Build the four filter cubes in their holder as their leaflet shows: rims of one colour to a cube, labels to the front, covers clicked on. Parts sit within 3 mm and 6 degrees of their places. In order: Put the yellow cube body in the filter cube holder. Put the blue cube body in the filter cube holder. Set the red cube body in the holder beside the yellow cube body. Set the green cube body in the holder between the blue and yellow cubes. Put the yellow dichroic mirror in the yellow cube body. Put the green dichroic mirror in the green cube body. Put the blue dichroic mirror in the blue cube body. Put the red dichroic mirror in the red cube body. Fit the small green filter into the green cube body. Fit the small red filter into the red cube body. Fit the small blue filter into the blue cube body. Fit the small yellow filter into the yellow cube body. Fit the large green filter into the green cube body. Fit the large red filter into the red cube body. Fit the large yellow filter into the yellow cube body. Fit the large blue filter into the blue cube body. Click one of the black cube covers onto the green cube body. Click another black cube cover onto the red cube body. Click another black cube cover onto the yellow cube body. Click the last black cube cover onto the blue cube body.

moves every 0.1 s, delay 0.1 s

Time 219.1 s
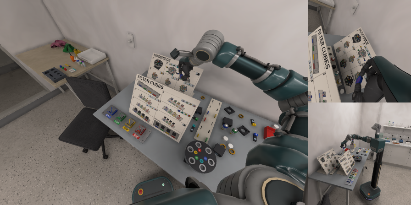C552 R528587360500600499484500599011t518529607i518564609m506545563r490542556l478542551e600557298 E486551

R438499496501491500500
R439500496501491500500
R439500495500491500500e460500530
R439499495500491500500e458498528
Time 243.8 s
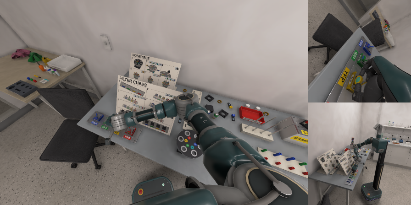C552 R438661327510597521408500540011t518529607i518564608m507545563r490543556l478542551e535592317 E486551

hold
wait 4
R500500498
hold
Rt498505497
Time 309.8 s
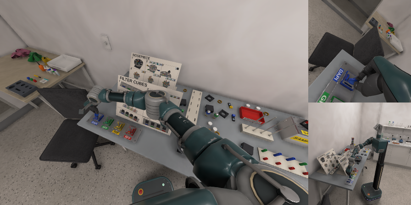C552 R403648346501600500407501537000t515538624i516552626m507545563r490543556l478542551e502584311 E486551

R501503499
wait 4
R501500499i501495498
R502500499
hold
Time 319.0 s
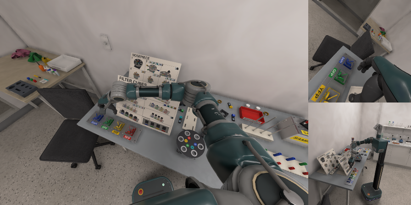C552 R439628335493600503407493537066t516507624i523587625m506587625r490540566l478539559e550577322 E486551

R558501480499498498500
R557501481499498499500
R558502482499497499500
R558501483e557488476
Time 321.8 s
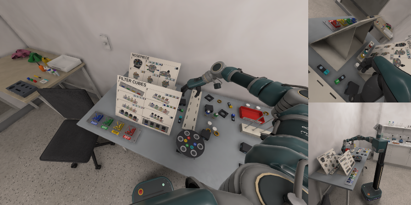C552 R557632374499600500402499518066t515507624i523587625m506587625r490540566l478539559e598565299 E486551

R493543522
R497540510501499499500
R499530502e482514512
R500515499e490506507
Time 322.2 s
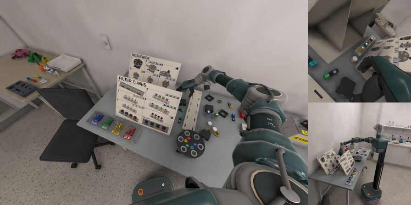C552 R555647382499600500401499516066t515507624i523587625m506587625r490540566l478539559e588573306 E486551

Re496503502
hold
hold
hold
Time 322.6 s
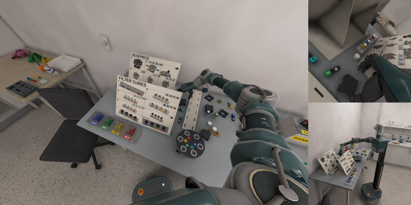C552 R555650383500600500401500516066t515507624i523587625m506587625r490540566l478539559e587574306 E486551

hold
R498499498
R497498498
hold
hold
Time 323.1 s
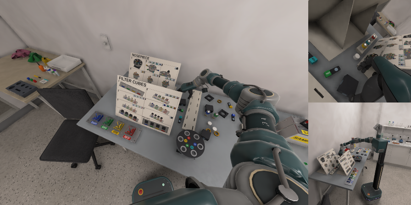C552 R554650383500600501401500516066t515507624i523587625m506587625r490540566l478539559e588574306 E486551

hold
R501508498500499500500
R502517498
R501523498
R500523499
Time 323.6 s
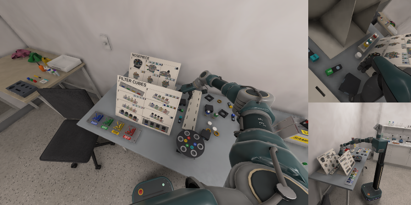C552 R555655383500600500401499515066t515507624i523587625m506587625r490540566l478539559e585577307 E486551

R500520498500500499500
R499516498
R499510498
R499506498500500500500
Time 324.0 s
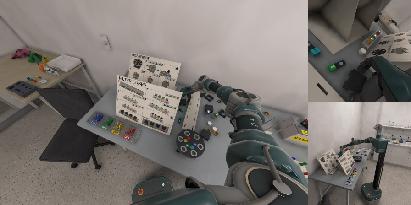C552 R555662383500600500401500515066t515507624i523587625m506587625r490540566l478539559e581581308 E486551

R500502498
hold
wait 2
Rt500506500i500494500m500495500
hold
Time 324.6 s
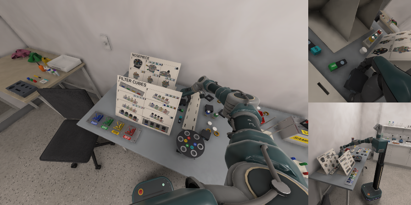C552 R555663383500600500401500515065t515507624i523587625m506587625r490540566l478539559e580582308 E486551

Rt500505500i500495500m500495500
Rt499504500i500495500m500495500
Rt499504500i500495500m500495500
Rt500504500i500495500m500495500
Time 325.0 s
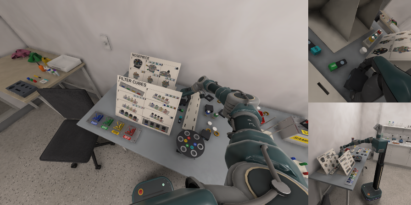C552 R556663383500600500401500515051t515514624i523579625m506580625r490540566l478539559e580582308 E486551

Rt500499500i500501500m500495500
Rt501507500i500497500m500497499
Rt502522497i499490499m500491498r500500498l501501498
Rt503536491i499483497m500485495r500500497
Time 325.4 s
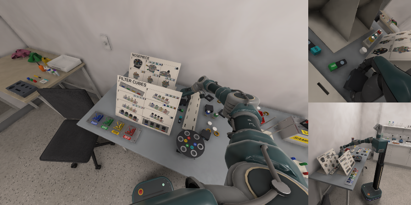C552 R556663383500600500401500515048t515515624i523577625m506577625r490540565l479539559e580582308 E486551

Rt503537489i499482496m499483494r500500497l501500497
Rt503538489i498480496m499481494r500500497l500500498
Rr500500497l500500498
Rt503537488r500500497l500501498
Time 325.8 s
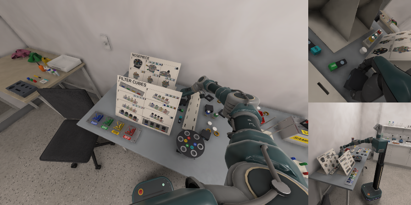C552 R556663383500600500401500515046t515516625i523577625m506577625r490540561l479539556e580582309 E486551

Rr500500497l501501498
R499497498
R499486498r500501497l500501498
R499472498
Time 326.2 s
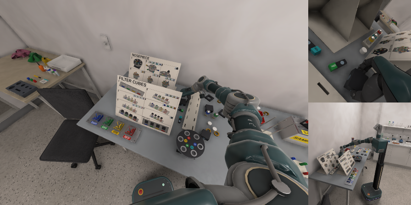C552 R555662383500600500401500515046t515516624i523577625m506577625r490540558l479541553e581581308 E486551

R500457496e521475494
R501448493500501500500r499501499l500501499e525470491
R502443486500502500500e530468485
R504445478500502500500
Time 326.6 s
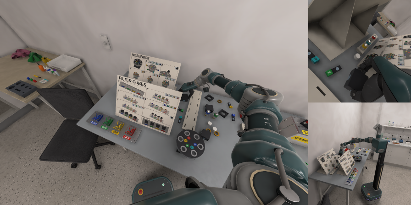C552 R556643380500600500401500516046t515516624i523577625m506577625r490542557l478542551e592570303 E486551

R507454465500502500500r500502499
R509465455500502500500
R510479446
R509490442500502501500
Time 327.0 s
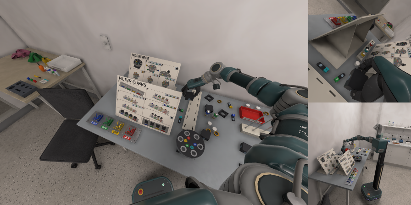C552 R559629364501600501402500519046t515516624i523577625m506577625r490543556l478542551e607561288 E486551

R507498440
R503499440499502500500
R496499440
R487499441499501500500
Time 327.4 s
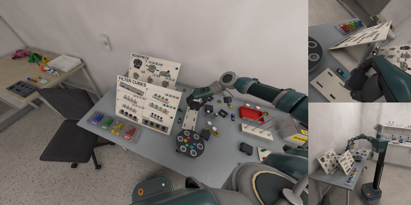C552 R560628341501600500402501521046t515516624i523577625m506577625r490543556l478542551e617556269 E486551

R476499445500501500500
R467500451500502500500
R457500460500502501500
R450500469499502501500
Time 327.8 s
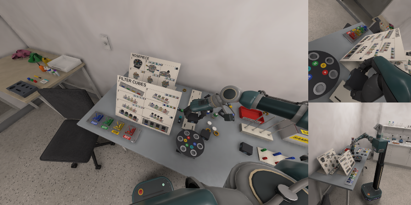C551 R549628322501600501403500524046t515516624i523577625m506577625r490543556l478542551e620553259 E486551

R443499478
R440499485500502500500
R439499492t502537488
R438499496500502500500e480518549
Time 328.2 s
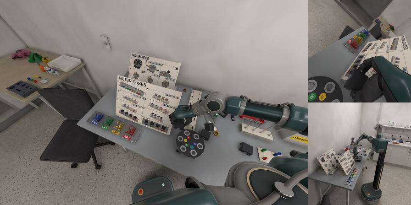C551 R526628315501600500403501525046t515516624i523577625m506577625r490543556l478542551e616558271 E486551

R438499500500502501500e473517553
R438499503e467517554
R439499505500502501500e461519552
R439499507501503500500e457518550
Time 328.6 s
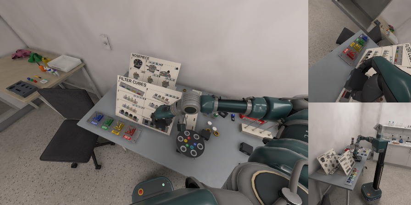C552 R502628316500600500404500527046t514516624i523577625m506577625r490543556l478542551e603565293 E486551

R440498509
R440499509500502500500
R441499511500502501500
R441499512
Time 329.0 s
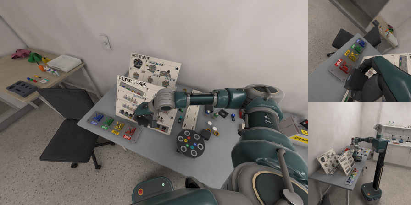C552 R479628320500600499405501530046t514516624i523577625m506577625r490543556l478542551e583572310 E486551

R441499514501502500500
R441499514501502500500e444504524
R442499515501502500500
R443499516
